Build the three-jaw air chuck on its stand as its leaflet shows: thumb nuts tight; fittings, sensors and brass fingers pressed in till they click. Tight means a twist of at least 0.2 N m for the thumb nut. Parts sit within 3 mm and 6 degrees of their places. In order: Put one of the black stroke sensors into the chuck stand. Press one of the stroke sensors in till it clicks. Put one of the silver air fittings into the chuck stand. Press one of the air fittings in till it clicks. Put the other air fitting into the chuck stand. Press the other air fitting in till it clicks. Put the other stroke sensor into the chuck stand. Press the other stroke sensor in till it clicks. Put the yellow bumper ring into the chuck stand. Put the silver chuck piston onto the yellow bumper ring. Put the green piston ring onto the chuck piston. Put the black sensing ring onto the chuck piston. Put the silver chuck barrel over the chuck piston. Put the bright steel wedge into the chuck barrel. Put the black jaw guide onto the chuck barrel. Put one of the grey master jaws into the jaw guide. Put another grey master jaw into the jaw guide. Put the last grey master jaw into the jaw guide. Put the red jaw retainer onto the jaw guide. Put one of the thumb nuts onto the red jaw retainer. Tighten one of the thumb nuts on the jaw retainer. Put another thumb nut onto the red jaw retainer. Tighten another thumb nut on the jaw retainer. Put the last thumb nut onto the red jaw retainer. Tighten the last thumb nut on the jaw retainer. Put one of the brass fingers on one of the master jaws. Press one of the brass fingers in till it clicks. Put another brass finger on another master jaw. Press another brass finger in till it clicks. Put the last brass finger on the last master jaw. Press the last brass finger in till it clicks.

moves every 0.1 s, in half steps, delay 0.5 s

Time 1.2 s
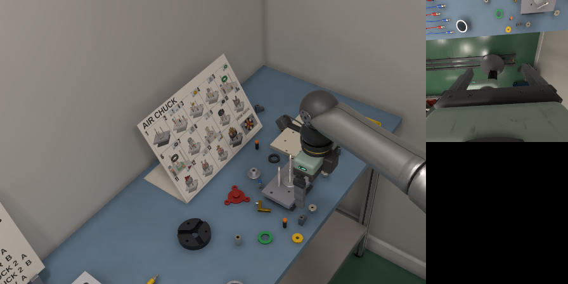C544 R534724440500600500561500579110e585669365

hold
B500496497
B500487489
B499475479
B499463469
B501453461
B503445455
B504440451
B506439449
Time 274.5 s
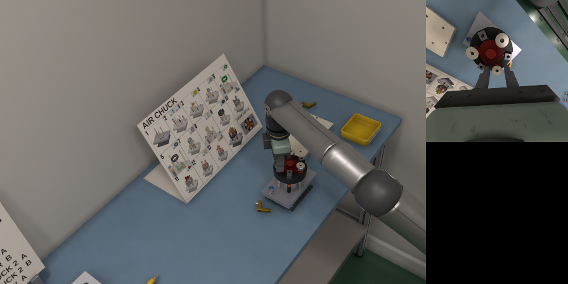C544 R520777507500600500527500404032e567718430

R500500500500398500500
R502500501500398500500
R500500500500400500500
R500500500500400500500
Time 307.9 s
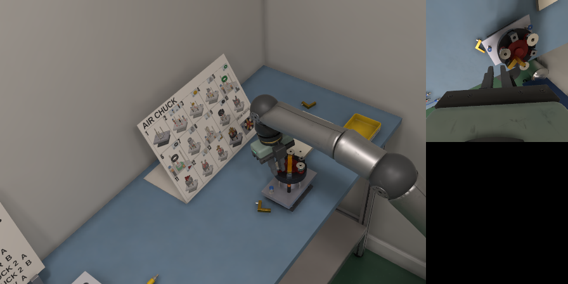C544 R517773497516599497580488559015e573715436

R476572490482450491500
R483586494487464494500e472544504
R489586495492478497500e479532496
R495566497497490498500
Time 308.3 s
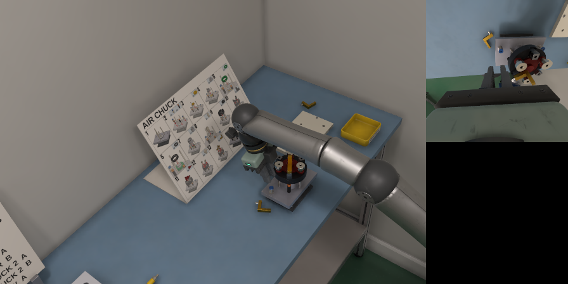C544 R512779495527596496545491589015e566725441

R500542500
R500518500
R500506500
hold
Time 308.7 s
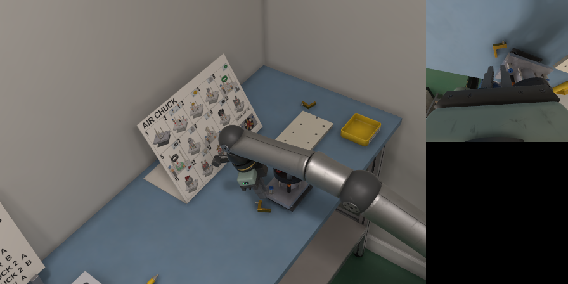C544 R507797493533594494517500599015e560735443

hold
R500514500
R500528500
R504534500
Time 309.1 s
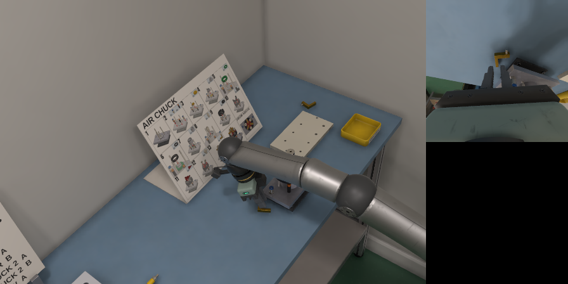C544 R507803493534594494516500599015e560737443

R508530498499498502500
R508522498
R504512498502500501485
R501506498
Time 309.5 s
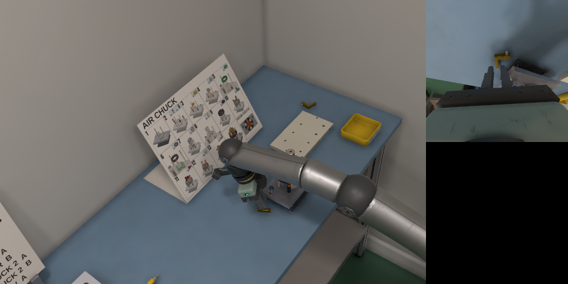C544 R508806493534594494516500599015e559738443

R500502500
hold
R499502502
R493500503
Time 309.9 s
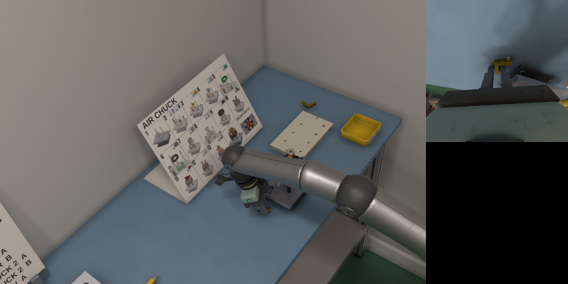C544 R509811493533594495515500599007e560736442

R489496503
R493478500
R497454501
R500424500
R500404500
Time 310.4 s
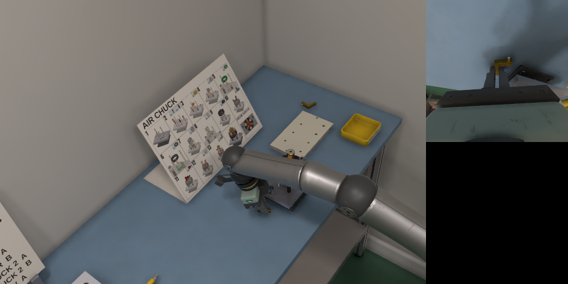C544 R508811493533594495516500599007e559737442

R500394500
R498398499498504499500
R494420491501518503500
R489448484502532504500
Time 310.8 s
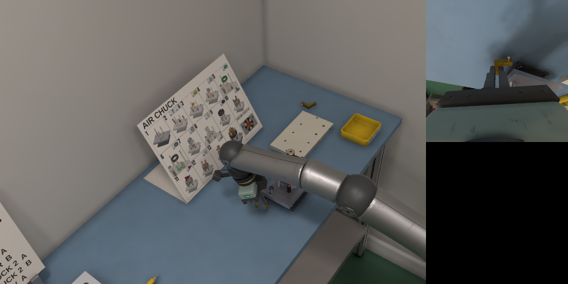C544 R507801493533594495516500599007e560735443

R483478475504546505500
R477508472503556507500
R477522469503558507500
R477528469501558506500
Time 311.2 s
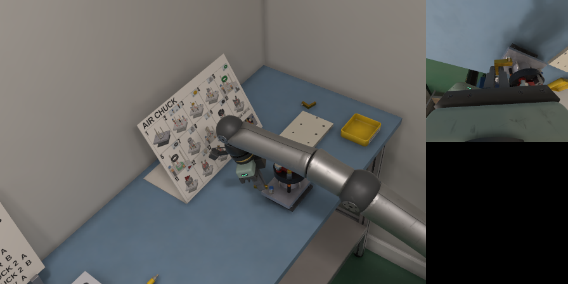C544 R507780493532595493521500598007e562735445

R477534469498560503500
R477534469498560503500
R477536469496560502500
R477536469496558500500e496492483
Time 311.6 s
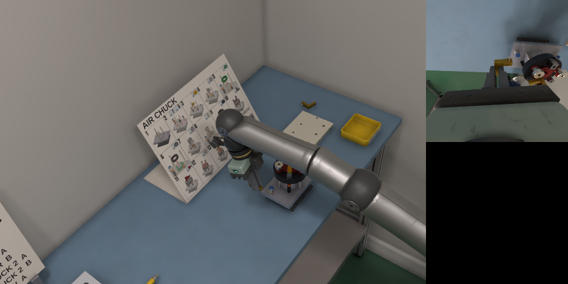C544 R502779487523596485558499582007e562733444

R476542471492558497500e493498484
R476552471492556497500
R484568481494542499500
R490578486497526498500
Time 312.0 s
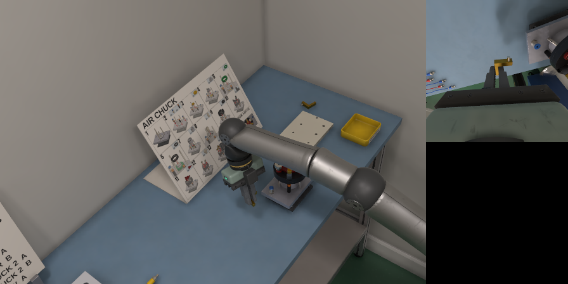C544 R497787479512596475588501547007e563729441

R495566492497512498500
R499542497
R502520501
hold
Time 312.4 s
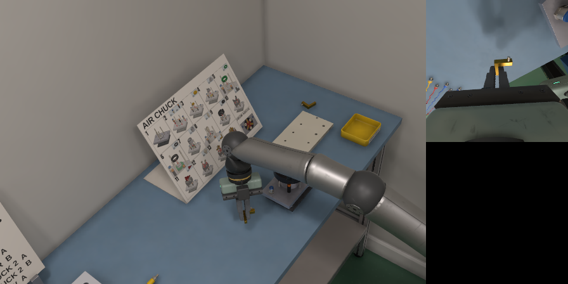C544 R492799474502594467600501509007e562730438

hold
hold
R499502502499500502500
R499506502
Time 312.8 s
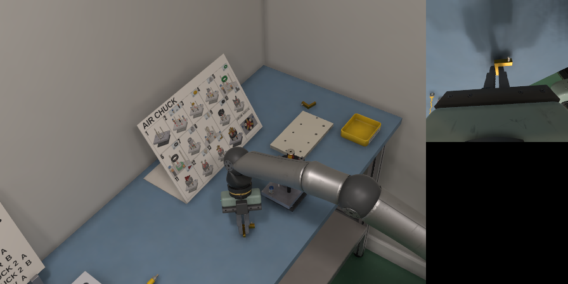C544 R492810473501594466600500504007e560732438

R502506501499500502500
R500504500
R500502500
hold
hold
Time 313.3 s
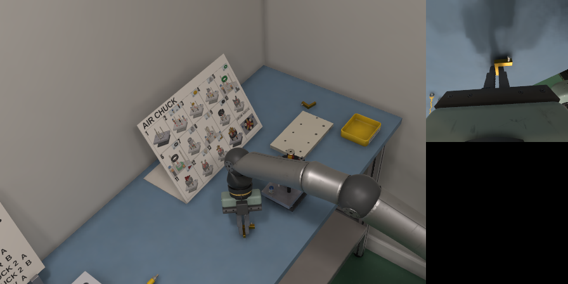C544 R492810473500594465600501504007e560733439

R500502500500500500510
R500502500500500500507
hold
hold
R500490500
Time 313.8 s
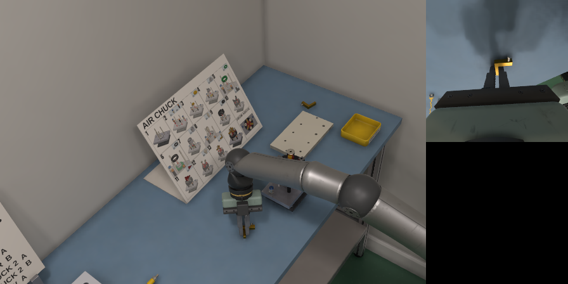C544 R492811473500594465600501504007e560732439

R500474500503500499500
R499460502516500501500
R499454502532500501500
R501460503546500502510
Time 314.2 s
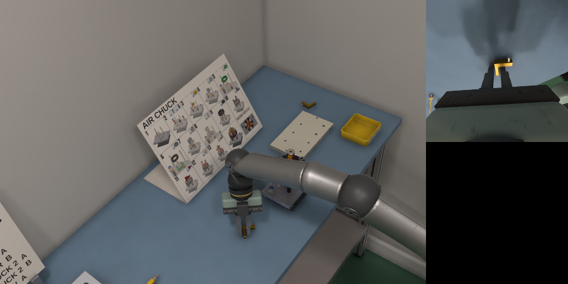C544 R492811473500594465600501504014e560733439

R501476506553500502500
R501488506554500501500
R500496504556500502500
R499500506557502500500
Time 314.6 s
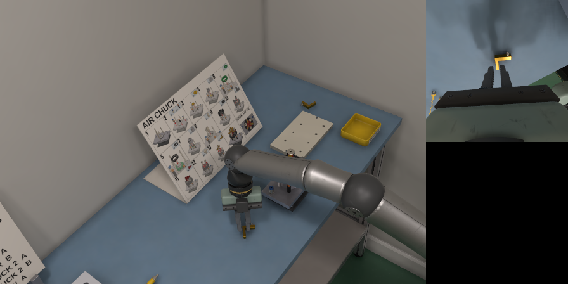C544 R492803473500597477600501504014e562726433

R500500504557502500500e491506398
R500502504556500502500
R501502503557500503500
R501506503551500501500
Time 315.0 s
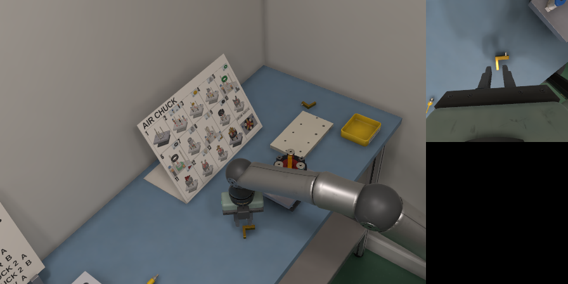C544 R492800474498598517600501504024e564717414

R498510499538500500500
R499510502522500499500
R499506502509500501500
hold
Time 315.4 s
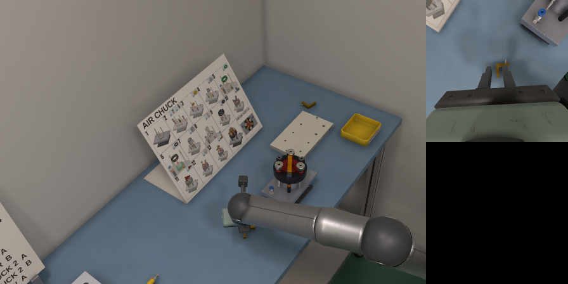C544 R492800475497583556600501504024e561720392

hold
hold
R500516500
R500530500
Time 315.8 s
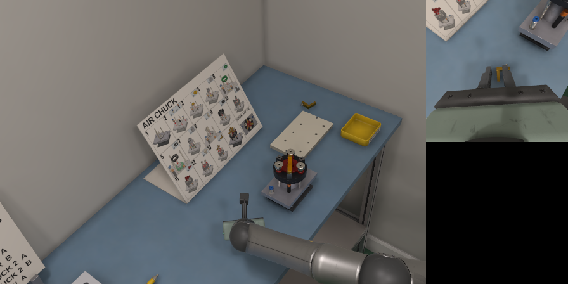C544 R492802475497571570600500504024e559727381

R502536501501502498500
R502534501
R500524500
R500510500500500500476
R500504500
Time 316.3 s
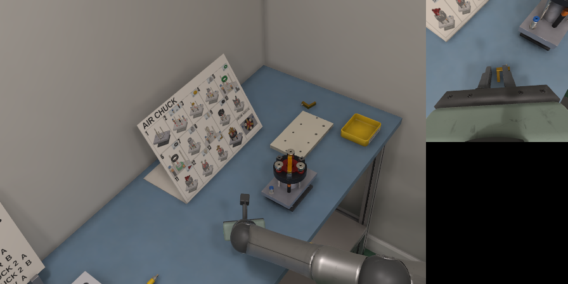C544 R491804475497571571600500504024e558728381

hold
hold
R500498500
R500480500
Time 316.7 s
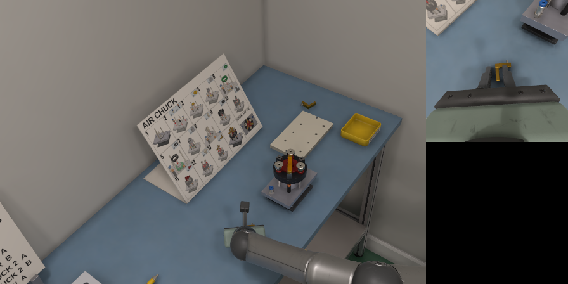C544 R492810476498570571600500503023e556732381

R500456500
R500428500
R500406500
R500396500
R502396501499500502500
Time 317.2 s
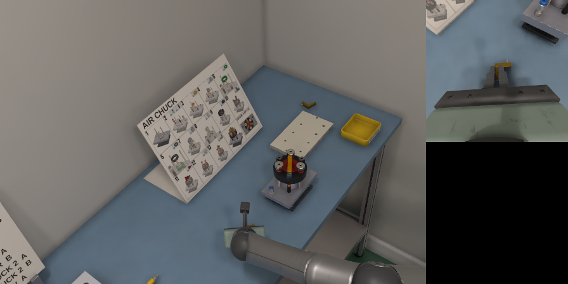C544 R492810476498570571600500503007e556731381

R509398512496504507500
R515404526490506513500
R525424546482510522500
R536442563477514530500
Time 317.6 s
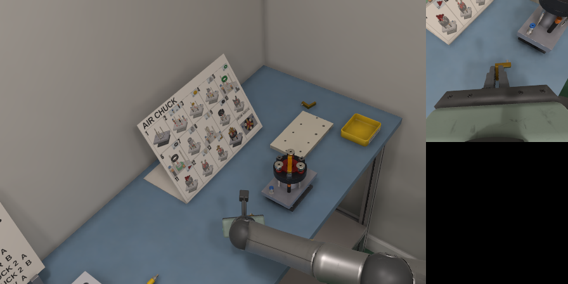C544 R492792476498571571600500503007e562721382

R543466574471518536500
R547486579465520537500
R550498583463520536500
R550502583462522535500
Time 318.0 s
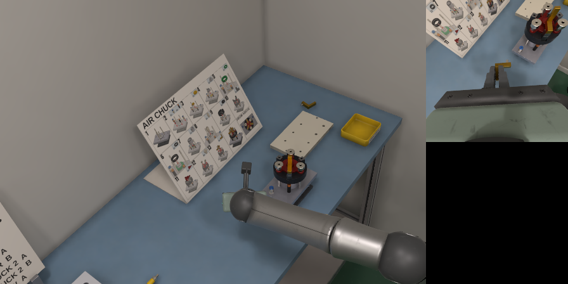C544 R494770479494574567600508500007e571710390

R548502582460524534500
R548502582458524533500
R548500582458524533500e516510588
R549500585458524530500
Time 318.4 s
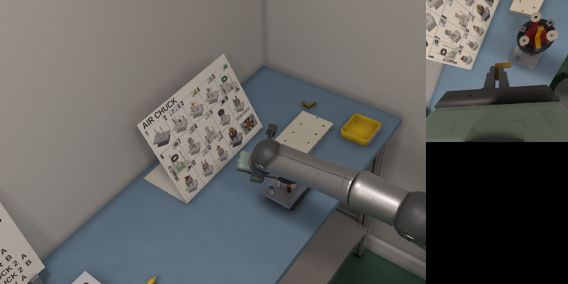C544 R504764496481585549593532481007e581701408

R548502582455522526500
R550502583455522524500
R550500583453522523500
R548502582451522521500
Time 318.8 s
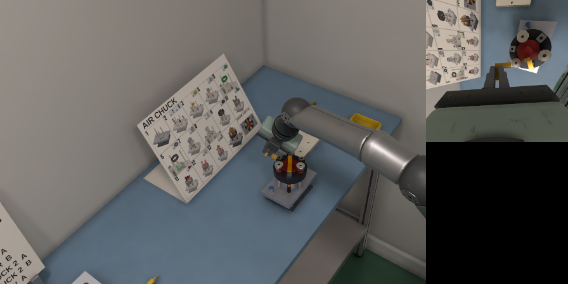C544 R515765515465590527577543453007e586701427

R548512582451522519500
R546524578453520515500
R540548568459516512500
R533572553468512510500
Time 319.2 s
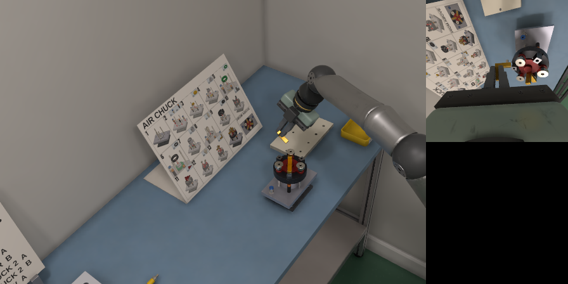C544 R526764533450587503557536426007e589710450

R519590533479508508500
R510600518488506504500
R501596506
R501590503
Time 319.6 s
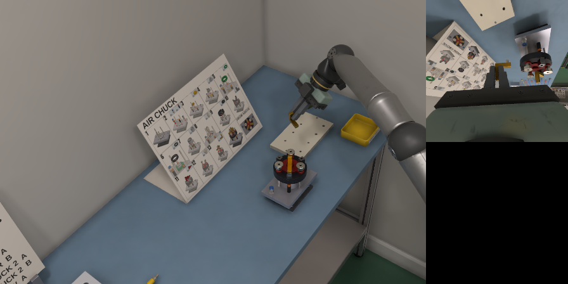C544 R537768551438577482541512410007e598730476

R500566500e485522505
R500542500
R499520497
hold
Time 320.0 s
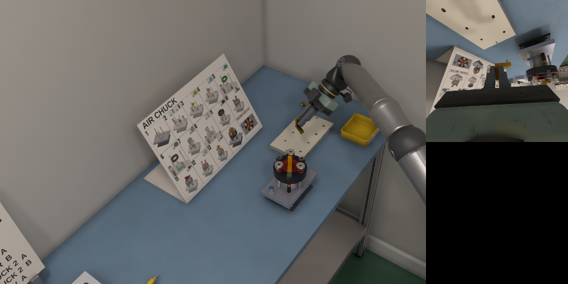C544 R541788557433570475535500407007e600742484

hold
hold
hold
R502506501499500497500
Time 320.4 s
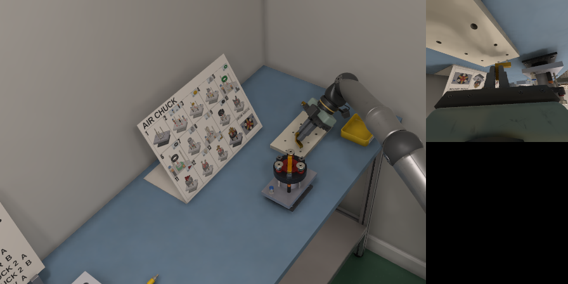C544 R541801557433570475535500406007e598745484

R502512501499500494500
R500514500499500497500
R500512500
R500512500
R500510500
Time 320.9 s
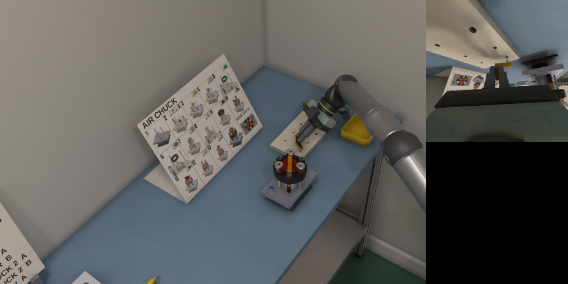C544 R541802557434571475535500406007e598745485

hold
hold
R500502500500500500510
R500502500500500500507
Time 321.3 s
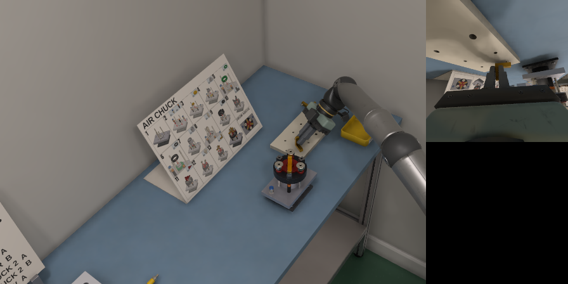C544 R541805557435572475535499406007e598747485

hold
hold
R500496500
R500478500
R500456500
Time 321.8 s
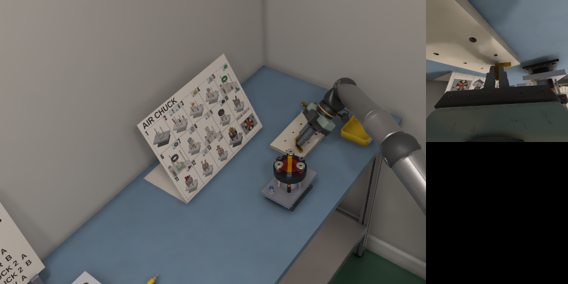C544 R541805557435572475535500406015e598747485

R500434500506496499500
R501420498512488496500
R501436494524476491500
R500462493537464490514
R498482492540458489500
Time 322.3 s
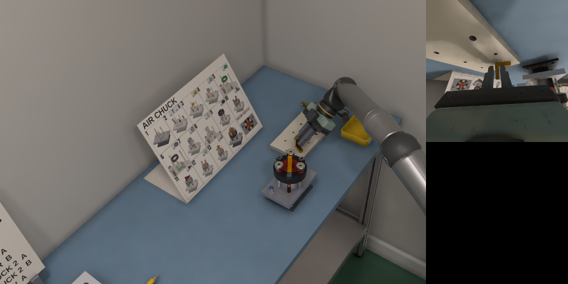C544 R541802557435572475535499406014e598745485

R501492491536456487500
R503500492536454484500
R503504492534452483500
R504506490531450484500
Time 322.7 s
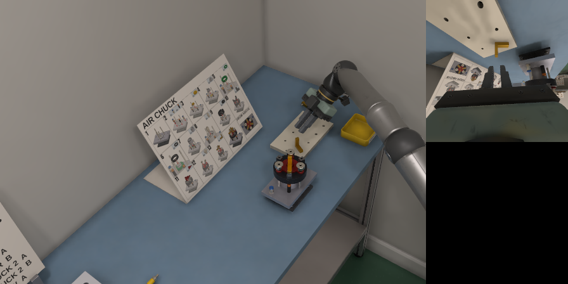C544 R541788557442578477548511413014e597740482

R503508492529450483500
R501508491526448481500e469500481
R503510492524448480500e468500480
R503510492522448480500
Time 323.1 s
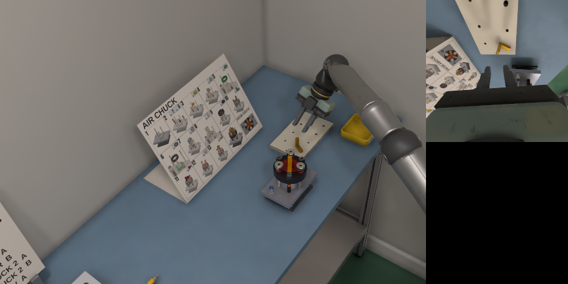C544 R541786555457589484576526441028e593737478

R503506492518448478500
R503510492517446477500
R503514492514448478500
R501514494508466484500
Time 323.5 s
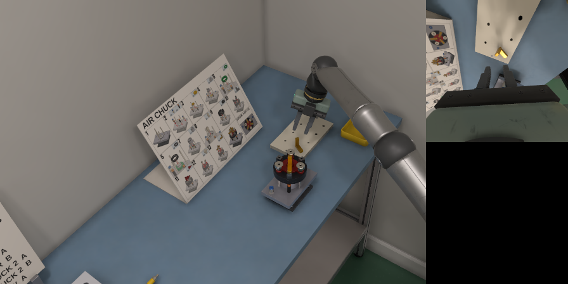C544 R542788553475596490596522481028e587735473

R501520498503484492500
hold
R500502500500498500500
R500500500
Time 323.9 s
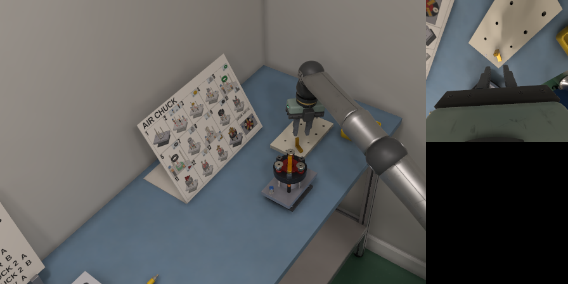C544 R542790551494600498597506524028e581735469

hold
R500502500
R500510500
R500520500
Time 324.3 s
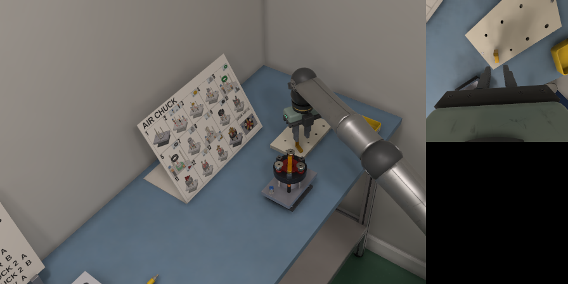C544 R543793551500600500593500536028e580736468

R500524500
R500526500
R498526499
R498526499501502498500
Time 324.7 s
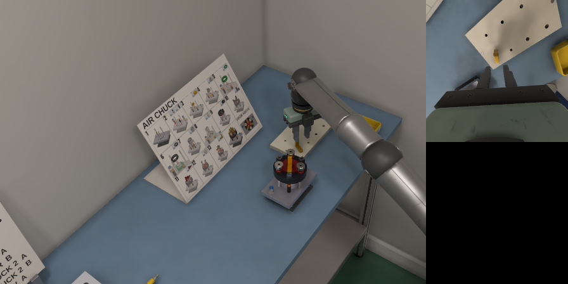C544 R543794551500600500593501536028e580736468

R500526500
R500526500
R500526500
R500524500
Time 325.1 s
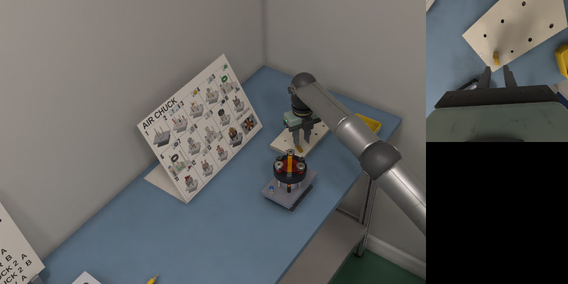C544 R543799551500600500593501536028e579737468

R500518500
R500512500500500500472
hold
hold
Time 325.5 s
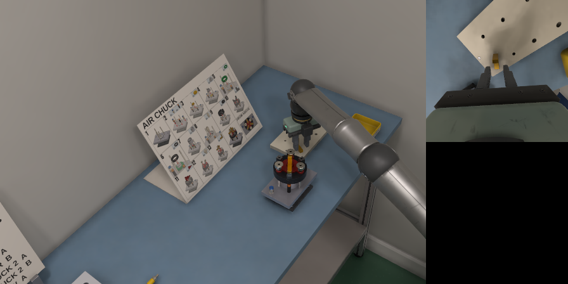C544 R543805551500600500594500535028e578738468

hold
R500498500
R500482500
R500458500
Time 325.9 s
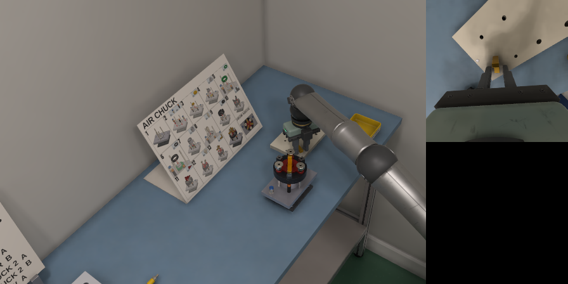C544 R543808551500600500594500535011e578739468

R500430496500494500500
R499412490500486500500e509474489
R496406476500470500500e507464478
R494414464500456500500
R496428457500448500500
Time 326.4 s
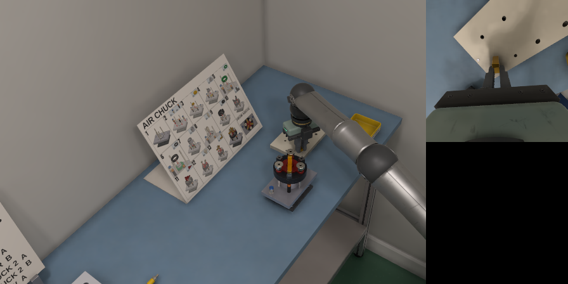C544 R543804551500600500594500535011e578738468

R495442455500444500500
R495456452498442499500
R495464452498442499500
R494472454500442500500
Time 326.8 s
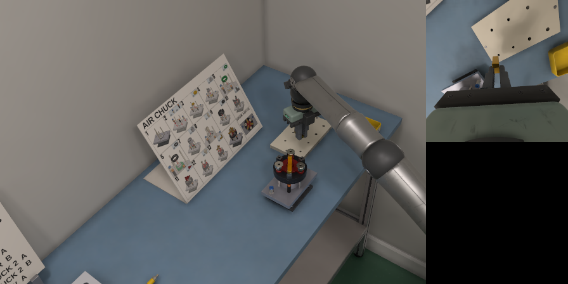C544 R542784546500600500584500555011e580729463

R496476453500442500500
R495476452500442500500
R494476454500442500500
R495480452500442500500e511470464
